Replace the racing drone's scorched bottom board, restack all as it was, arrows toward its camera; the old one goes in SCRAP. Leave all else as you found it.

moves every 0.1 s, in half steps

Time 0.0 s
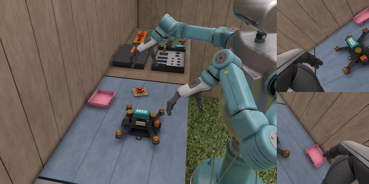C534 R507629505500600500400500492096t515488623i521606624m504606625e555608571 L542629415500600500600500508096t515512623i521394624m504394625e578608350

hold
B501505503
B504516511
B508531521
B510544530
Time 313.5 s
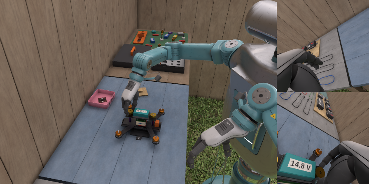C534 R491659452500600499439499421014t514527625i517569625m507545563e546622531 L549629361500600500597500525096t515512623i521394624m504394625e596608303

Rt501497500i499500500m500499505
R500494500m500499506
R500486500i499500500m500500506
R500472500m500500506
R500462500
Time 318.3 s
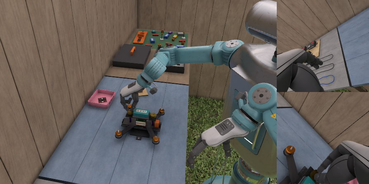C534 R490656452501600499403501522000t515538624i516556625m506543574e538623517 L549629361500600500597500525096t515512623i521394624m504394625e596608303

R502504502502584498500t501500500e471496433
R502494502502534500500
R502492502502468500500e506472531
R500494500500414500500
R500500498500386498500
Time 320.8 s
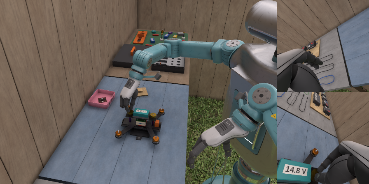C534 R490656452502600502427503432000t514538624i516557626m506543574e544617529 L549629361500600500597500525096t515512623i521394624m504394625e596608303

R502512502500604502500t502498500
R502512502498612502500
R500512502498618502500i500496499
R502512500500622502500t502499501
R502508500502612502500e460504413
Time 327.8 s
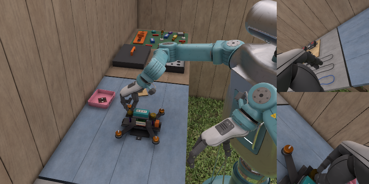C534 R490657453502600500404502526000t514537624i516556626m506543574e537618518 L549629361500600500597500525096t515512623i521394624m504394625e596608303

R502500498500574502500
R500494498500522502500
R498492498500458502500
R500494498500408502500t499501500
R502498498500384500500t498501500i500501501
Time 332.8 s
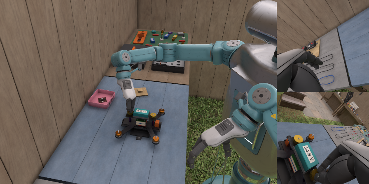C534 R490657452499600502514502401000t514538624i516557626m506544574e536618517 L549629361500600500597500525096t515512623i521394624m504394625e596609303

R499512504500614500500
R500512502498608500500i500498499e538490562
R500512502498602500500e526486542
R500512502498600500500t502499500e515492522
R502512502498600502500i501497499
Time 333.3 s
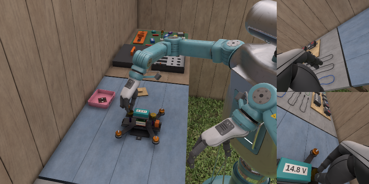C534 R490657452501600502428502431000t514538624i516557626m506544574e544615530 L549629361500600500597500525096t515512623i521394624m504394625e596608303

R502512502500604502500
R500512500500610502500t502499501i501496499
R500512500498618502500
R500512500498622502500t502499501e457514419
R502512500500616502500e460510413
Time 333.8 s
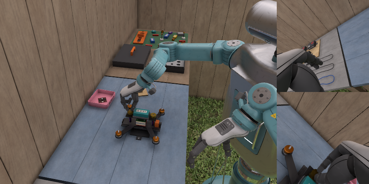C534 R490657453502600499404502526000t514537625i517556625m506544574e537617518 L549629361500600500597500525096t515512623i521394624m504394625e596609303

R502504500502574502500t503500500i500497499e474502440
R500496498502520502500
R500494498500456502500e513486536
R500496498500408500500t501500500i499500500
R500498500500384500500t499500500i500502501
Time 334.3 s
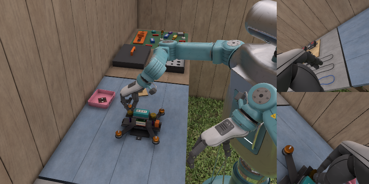C534 R490656452502600501400502504000t517537625i516554625m506544574e536616518 L549629361500600500597500525096t515512623i521394624m504394625e596608303

R500500498498386500500
R500496498498428502500e528490546
R500496500498472502500
hold
hold
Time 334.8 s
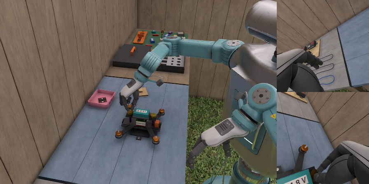C534 R490656452501600501408502461000t516537625i516556626m506544574e542614528 L549629361500600500597500525096t515512623i521394624m504394625e596608303

R500502498498460500500
R501502496498418500500e515488522
R500500498498402500500
R500498498498402502500
R500500498500402502500
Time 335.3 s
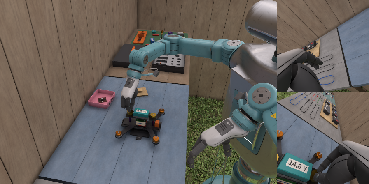C534 R490656452500600501457501410000t516537625i516556626m506544574e543613530 L549629361500600500597500525096t515512623i521394624m504394625e596608303

R500500500500396500500
R502500500500390500500
R502500498500384500500
R502500498500386502500
R502506498500424502500
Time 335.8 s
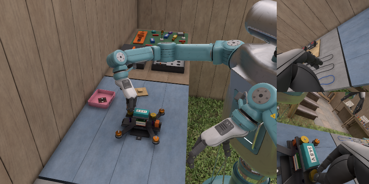C534 R491656451499600500551500414000t516537625i516555626m506544574e534615512 L549629361500600500597500525096t515512623i521394624m504394625e596608303

R502516500502474500500
R500514502502538500500e515502538
R498512502502590500500t499500500e537504584
R497512504500612498500t500501500e547504596
R497512504500610498500e547498581
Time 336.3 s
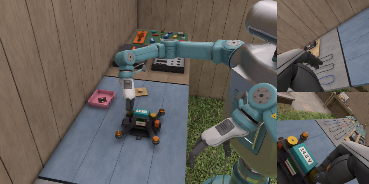C534 R490657452499600501497501400000t514538624i516556626m506544574e538615521 L550629361500600500597500525096t515512623i521394624m504394625e596608303

R500512502500606498500e538492562
R500512502498602500500e530490545
R500514502498600500500i499500499e519506525
R502514502498602500500e508534501
R500514502498606500500e495544481
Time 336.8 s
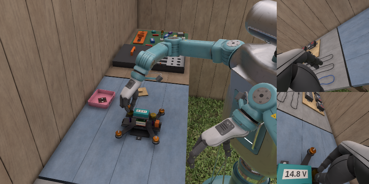C534 R490657452501600501419501442000t514538624i516557625m506544574e544616530 L549629361500600500597500525096t515512623i521394624m504394625e596609303

R500512502498612500500
R500512502500618500500t503500500i500498500
R500512500500622500500e459510421
R500512500500620502500e460514410
R502504500500584502500e473516432
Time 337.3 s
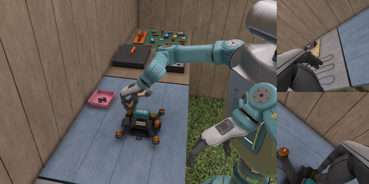C534 R490657452502600499408502540000t514538624i516557626m506544574e536620514 L549629361500600500597500525096t515512623i521394624m504394625e596608303

R500496498502534502500t504500500
R498494498500470502500i500497499
R500494498500414502500
R502496500500386502500t499500500i500499500
R500500498500378502500t498500500i500501500
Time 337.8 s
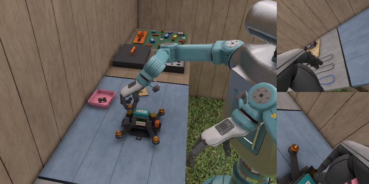C534 R490656452502600501401502487000t517538624i516555625m506544574e539620521 L549629361500600500597500525096t515512623i521394624m504394625e596608303

R500498498498382502500e537482564
R500498500498390502500i500501500
R500498500498394502500
R500498498498396502500
R500498500498398500500
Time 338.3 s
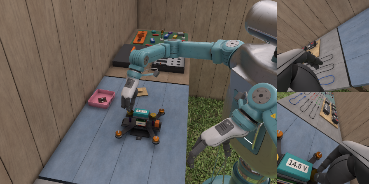C534 R490656452501600501456501410000t515538624i516556625m506544574e544618529 L549629361500600500597500525096t515512623i521394624m504394625e596608303

R500500500500396500500
R500500498500390502500
R502500498500384502500
R502500498500386500500
R502508498500424500500
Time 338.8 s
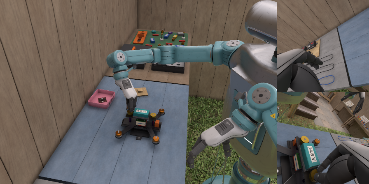C534 R491656451499600500550500414000t515538624i516556625m506544574e534618511 L549629361500600500597500525096t515512623i521394624m504394625e596608303

R502516500500474500500
R499514504502538500500e517506539
R498512502504590501500e538510584
R497512504502612500500e547510596
R497512504500614498500e547504583
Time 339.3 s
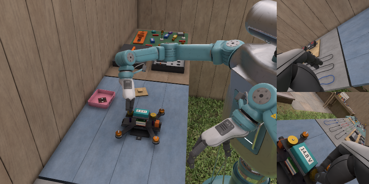C534 R490657452499600502497502400000t514539624i516557626m506544574e538619520 L549629361500600500597500525096t515512623i521394624m504394625e596609303

R500512502498610498500e539496564
R500512502498604500500e532492547
R502512502498600500500t502498501i500498500e518490527
R502512500498600500500e505496509
R502512500498602500500e492504489
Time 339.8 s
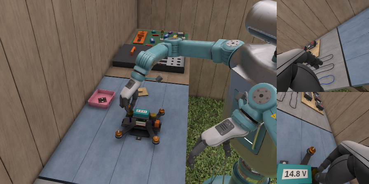C534 R490657452501600501418502443000t514539624i516557626m506544574e544616530 L549629361500600500597500525096t515512623i521394624m504394625e596609303

R502512500498608500500t502497501i500497499
R502512500498618500500t503497501
R500512500500622502500
R502512500500620502500
R502504498500584502500
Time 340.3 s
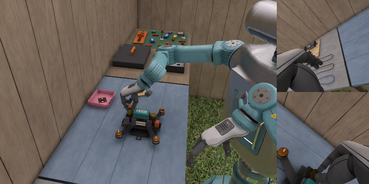C534 R490657453501600498409502540000t514538624i516556626m506544574e535620514 L549629361500600500597500525096t515512623i521394624m504394625e596609303

R502496498t503497501
R500494498500468502500t503497501
R500494498500414502500t501499500
R500498500500386502500t499501500i500501500
R500500498500378502500t498502499
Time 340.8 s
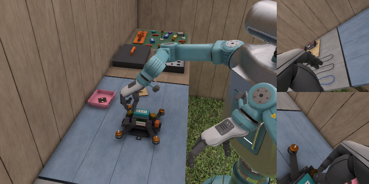C534 R490656452502600500401502487000t516536625i516555625m506544574e539620521 L549629361500600500597500525096t515512623i521394624m504394625e596609303

R500500498500382502500
R500498498498390502500e525484540
R500498498498394500500
R500498500498398500500
R500498500498398502500
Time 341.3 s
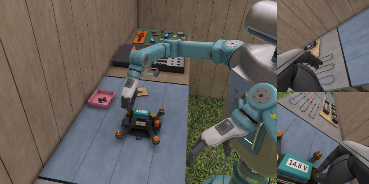C534 R490656452501600501456502410000t515538624i516556625m506544574e544617529 L549629361500600500597500525096t515512623i521394624m504394625e596609303

R500500500500394502500
R500500498500394502500
R503508496498428500500
R502516498500476500500
R500514502502536500500
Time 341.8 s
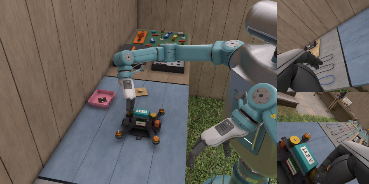C534 R491657451499600500511500401000t515537624i516555625m506544574e538619519 L549629361500600500597500525096t515512623i521394624m504394625e596609303

R499514504502584500500
R497514504500602500500e536490558
R497514506500602498500i499502501e528482544
R499514506500600498500t501500501e516486527
R499514506500602500500
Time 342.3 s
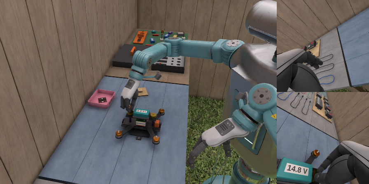C534 R490657451501600500430501428000t515538624i516555625m506544574e544616530 L550629361500600500597500525096t515512623i521394624m504394625e596609303

R499514506500602500500i499503501
R499514506500610498500
R499514504500618498500
R499514504502622500500t499499500e457514421
R501514504502620500500i499503501e458512411
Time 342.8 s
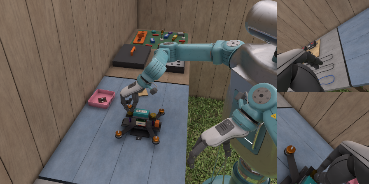C534 R490657452501600499403501522000t515538625i516555625m506544574e537618519 L549629361500600500597500525096t515512623i521394624m504394625e596609303

R501506504502584500500i499504501e471504433
R501498504
R500496502500470500500e508476529
R500496500498414500500
R502498500500386500500i500499500
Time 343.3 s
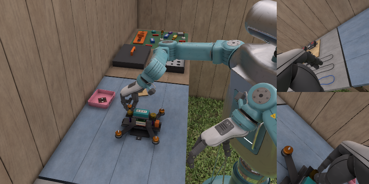C534 R490656452502600500400502509000t515538625i516558626m506544574e536616517 L549629361500600500597500525096t515512623i521394624m504394625e596608303

R502500498500382502500i500498499
R498498498497418504500
R498496498497464504500i500498499
hold
hold
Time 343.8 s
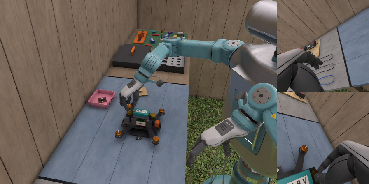C534 R490656452501600500408501462000t515538625i516556625m506544574e542615528 L549629361500600500597500525096t515512623i521394624m504394625e596608303

R500500500498458498500
R502500498500416498500e513488520
R500498500500402500500
R500498500498402500500
R500500500498402500500
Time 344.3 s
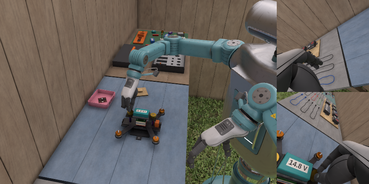C534 R490656452501600501457502410000t515538625i516556625m506544574e543614530 L549629361500600500597500525096t515512623i521394624m504394625e596608303

R500500500500396500500
R502502498500396502500
R503508496498428502500
R502516498498476500500
R500514502502534500500
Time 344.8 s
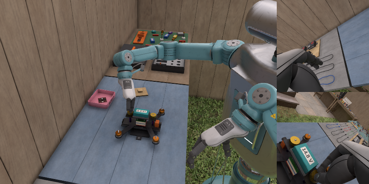C534 R491657452500600500511500401000t514538625i516556625m506544574e538617520 L549629361500600500597500525096t515512623i521394624m504394625e596608303

R497512504504582501500e531492555
R498512502502602500500t501500500e536486560
R499512504500600500500t502500500
R499512504498596500500e517488525
R499512504498596498500e505490509
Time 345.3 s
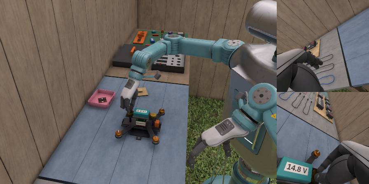C534 R490657452501600501432501427000t514538624i516556625m506544574e544613530 L549629361500600500597500525096t515512623i521394624m504394625e596608303

R501512504500598498500e492496489
R502512502500606498500t502500500e480504471
R501512504500614500500i500500501e467510449
R501512504500620500500e458514427
R501512504502622500500e456514413
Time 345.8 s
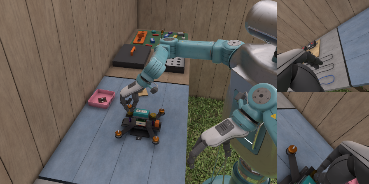C534 R490657452502600498402502518000t516538624i516555626m506544574e537614521 L549629361500600500597500525096t515512623i521394624m504394625e596609303

R504506503502594500500t499500500i500501500
R504498503502544500500
R502494502500482500500
R500496500500424500500i499501500
R500498498500390500500
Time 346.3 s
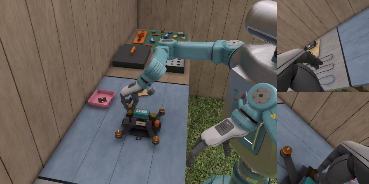C534 R490656452502600500401502513000t515538624i516556626m506544574e536614517 L549629361500600500597500525096t515512623i521394624m504394625e596609303

R500500498498380500500i500500499
R500498498498384502500i500499500
R500496498498390502500
R500498498498396502500
R500500500498400500500
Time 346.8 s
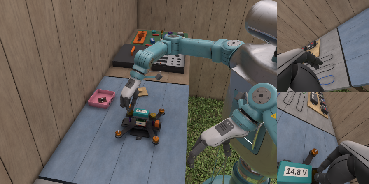C534 R490656452502600501436502423000t515538624i516556626m506544574e544613530 L549629361500600500597500525096t515512623i521394624m504394625e596608303

R500500500498402500500
R500500498498400500500
R502500498498394502500e465502447
R502504498498412502500
R502512498498454502500
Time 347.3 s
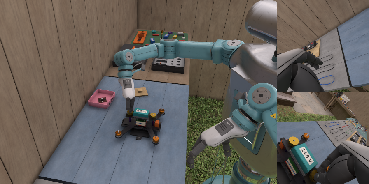C534 R491657452500600500514500401000t515538624i516556626m506544574e538615521 L549629361500600500597500525096t515512623i521394624m504394625e596608303

R500516500500510500500
R500512502502564500500e524494544
R500512502502594498500e532484557
R500512502500600498500i500500499e531486549
R500512502500596500500
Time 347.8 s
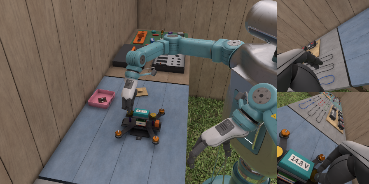C534 R490657452501600501453501412000t514538624i516556626m506544574e543613529 L549629361500600500597500525096t515512623i521394624m504394625e596608303

R502512502500596500500
R500512502500598500500
R500512502500600500500
R502512502500610500500t502499501i500498500
R502512502500618500500e460506438
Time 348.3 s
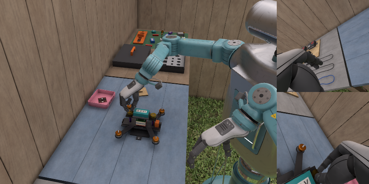C534 R490657452502600500401502485000t514538624i516557626m506544574e541613526 L549629361500600500597500525096t515512623i521394624m504394625e596608303

R502512502500622500500
R502510502500612500500t503499500
R502502502500570500500i500498499
R502494500500516502500t504499500
R500492498500452502500i500497499
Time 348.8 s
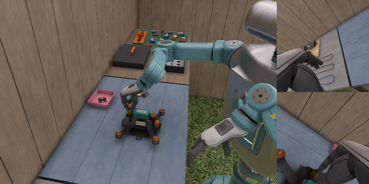C534 R490656452502600499408503540000t517538624i516556625m506544574e534614512 L549629361500600500597500525096t515512623i521394624m504394625e596609303

R500494498500404502500t500499500e534486576
R500498498500382502500t499500500i500500501
R500500498498380502500t498501500
R502500498498388502500i500501500e537488554
R500498500498396502500
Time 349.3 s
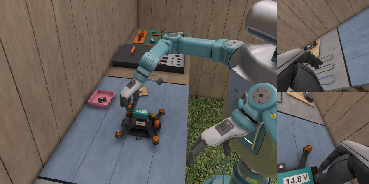C534 R491656452502600501417502444000t515538625i516555626m506544574e543611529 L549629361500600500597500525096t515512623i521394624m504394625e596608303

R500496500498402502500
R500500500498406500500
R500500500498406500500
R500498498498402500500
R502500498498398502500
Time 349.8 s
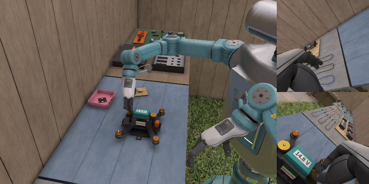C534 R491656452501600501491501400000t515538625i516556625m506544574e541613527 L549629361500600500597500525096t515512623i521394624m504394625e596608303

R502506498498424502500e470504453
R502516498
R500514500502522500500
R500512502502570500500
R498512502502596500500
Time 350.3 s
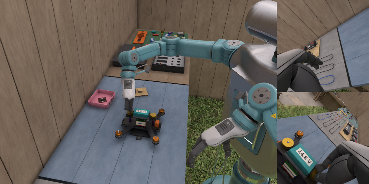C534 R490657452500600501483501401000t513538624i516555625m506544574e540613525 L549629361500600500597500525096t515512623i521394624m504394625e596609303

R500512502500600498500
R500512502500596498500t503499500i499502501
R502512500500594500500t504499500i499503501e508482513
R502512500500594500500t506498500e498484500
R502512502500594500500t506499501i499505502
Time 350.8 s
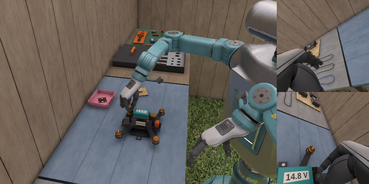C534 R491657452502600501414502448000t515538624i517553624m506544574e543609531 L550629361500600500597500525096t515512623i521394624m504394625e596609303

R500512502500606500500i499506502
R497512504500618500500t501500500i499507502
R499512504500622500500t500499500i498509502
R500508502502612500500t501500500e460506415
R500500502502570502500i498510503
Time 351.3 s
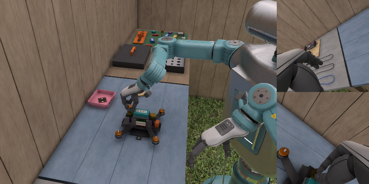C534 R490657452503600498409503542000t515538624i517552624m506544574e534611514 L549629361500600500597500525096t515512623i521394624m504394625e596608303

R499492504502526502500i498511503
Ri498509502
R498496500i500502500
Ri501496499
Rt500501500i501494499
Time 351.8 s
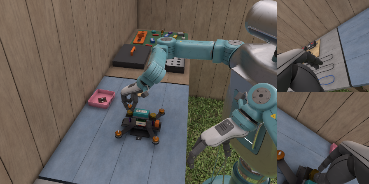C534 R490656453502600499412502547000t516537625i516559626m506544574e533610512 L549629361500600500597500525096t515512623i521394624m504394625e596608303

R500496500t499497500i500499499
R500478500t499491500i499507499
R500458500t499486500i499513500
R504440503500498500500t500483500i499517500
R507430505500494500500t501482500i500518500e503454510
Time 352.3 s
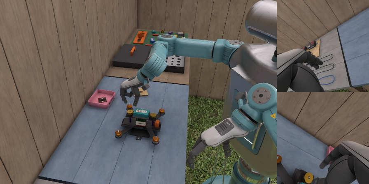C534 R491646453501600499411502546020t515522625i515572626m506544574e533607512 L549629361500600500597500525096t515512623i521394624m504394625e596608303

R514436514500486500500t500484500i500515500e510448526
R523448523500478500500e520462541
R532458531500470498500e529478555
R535462535500464498500
R535466535500464500500
